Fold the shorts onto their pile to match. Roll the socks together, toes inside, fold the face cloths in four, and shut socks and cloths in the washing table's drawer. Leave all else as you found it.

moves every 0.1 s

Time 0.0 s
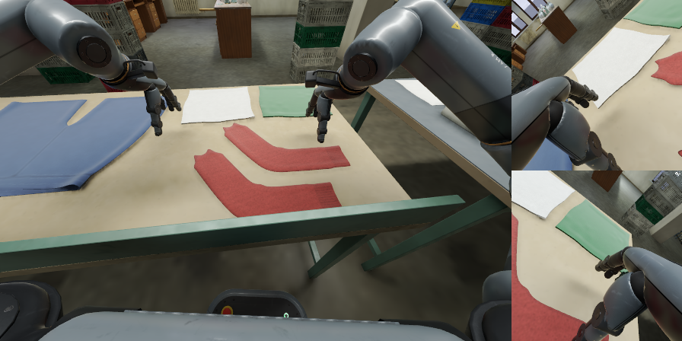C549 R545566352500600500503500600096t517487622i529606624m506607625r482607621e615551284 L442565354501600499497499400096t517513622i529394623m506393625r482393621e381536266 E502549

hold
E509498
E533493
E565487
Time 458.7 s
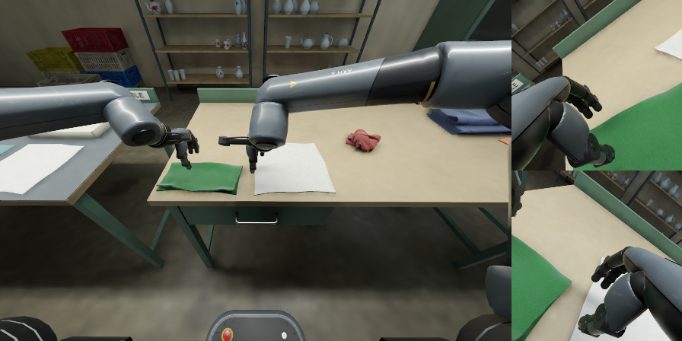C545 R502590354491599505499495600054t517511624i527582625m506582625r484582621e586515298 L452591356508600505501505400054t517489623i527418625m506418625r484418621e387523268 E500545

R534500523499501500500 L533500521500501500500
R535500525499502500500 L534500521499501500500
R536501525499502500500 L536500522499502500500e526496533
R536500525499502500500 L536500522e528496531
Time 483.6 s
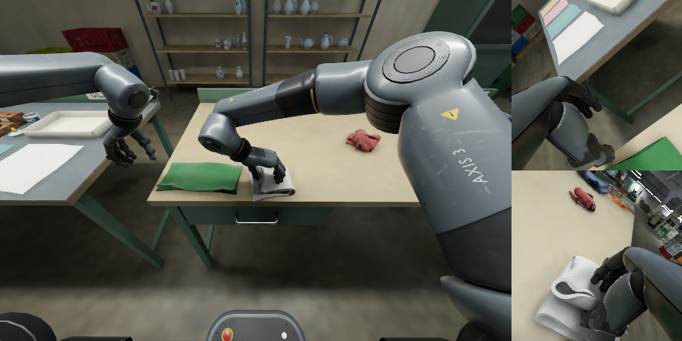C545 R511600346513599505599487510044t517516624i526577626m506575625r485577622e551520307 L414587350514599499599486495054t517489624i527418625m506418624r484418621e391518272 E500545

R493499499500500501500t500495500i500505499
R492498499500500502500m500503500
R492498499500500502500t500501500
R492499499500500502500t500501500r500501500
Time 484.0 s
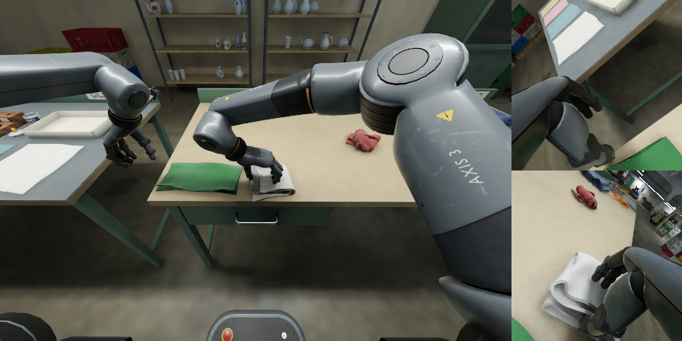C545 R507600346510599505599489510055t517511624i527582625m506582625r484582621e549521307 L414587350514599499599486495054t517489624i527418625m506418624r484418621e391518272 E500545

R492499499500500502500
R491499499499500503500
R492498499
R492498499500500502500
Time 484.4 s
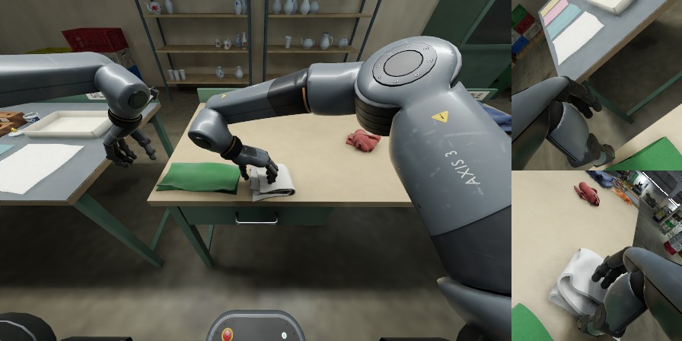C545 R504599345507600504599493510055t517511624i527582625m506582625r484582621e548521307 L414587350514599499599486495054t517489624i527418625m506418624r484418621e391518272 E500545

R492497499500500503500
R492497499
R492497499500500502500
R493497499500500502500
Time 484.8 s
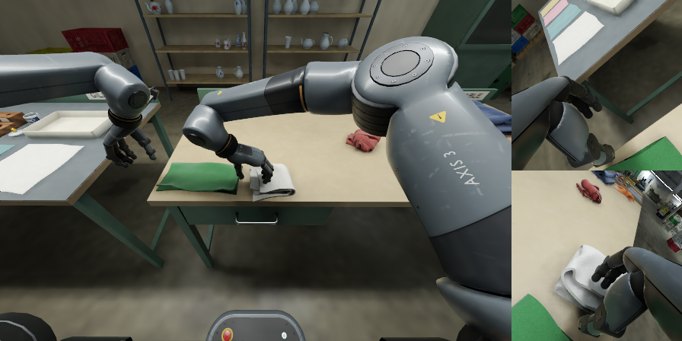C545 R500598345504600504599496510055t517511624i527582625m506582625r484582621e547521307 L414587350514599499599486495054t517489624i527418625m506418624r484418621e391518272 E500545

R496498500
hold
hold
hold
R505487501500500501500 L501501500
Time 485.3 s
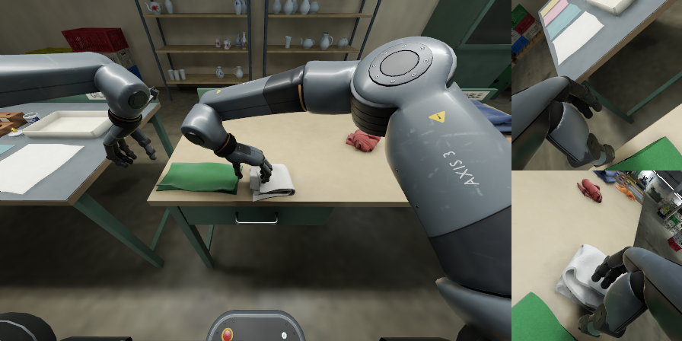C545 R499597345503600503599497510055t517511624i527582625m506582625r484582621e547521307 L414587350514599499599486495054t517489624i527418625m506418624r484418621e391518272 E500545

R511475503500501502500 L503503500
R517474505500502503500 L505503499
R520480505500503503500 L506503499500500501500
R523486507501504502500 L506504500501500502500
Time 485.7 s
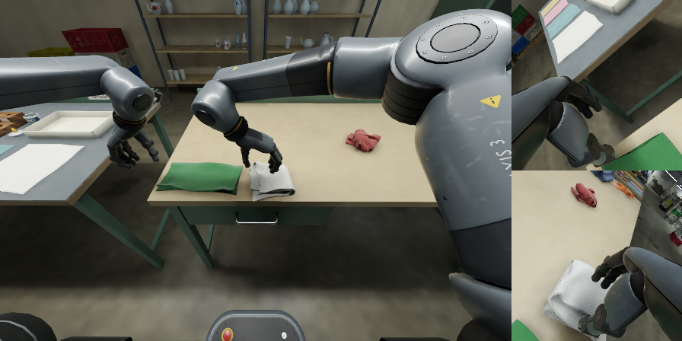C545 R507587347499600504600501506055t517511624i527582625m506582625r484582621e555516306 L416588350513599499599487495054t517489624i527418625m506418624r484418621e392518273 E500545

R527490508501504502500 L508505500
R532492508501505502500 L510505500501500501500
R536493509501506502500 L512505500501500502500
R539493510502506503500e530493491 L513505500
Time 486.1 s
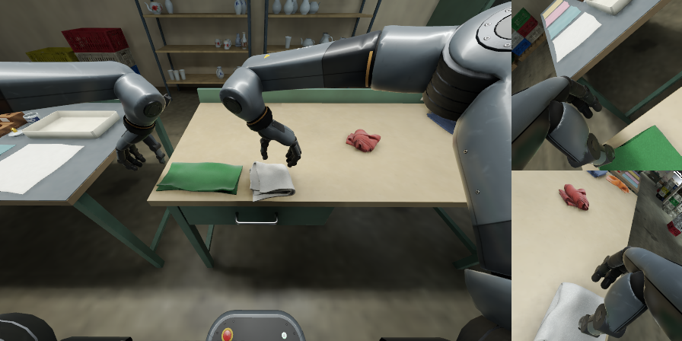C545 R521583351495600506600505498055t517511624i527582625m506582625r484582621e567514304 L421591350510599501599490495054t517489624i527418625m506418624r484418621e393518276 E500545

R542493511502505503500 L513505500501500502500
R544494512501505502500 L513506500501500503500e508496509
R545495512501506502500 L513506500e509496509
R547496513502506503500 L512506500501500502500
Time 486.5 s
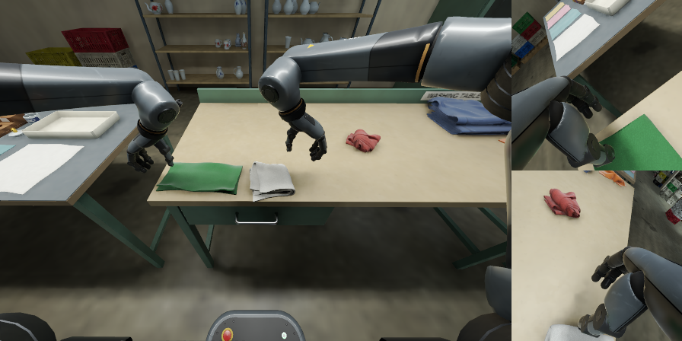C545 R541581357492599509599509490055t517511624i527582625m506582625r484582621e581512299 L426593351507600502600493495054t517489624i527418625m506418624r484418621e397517280 E500545

R546497513502506503500 L510507500501500502500
R545498513502506503500 L508507500501500502500
R543499513502506502500 L506507500501500502500
R541500513502507501500 L504508500
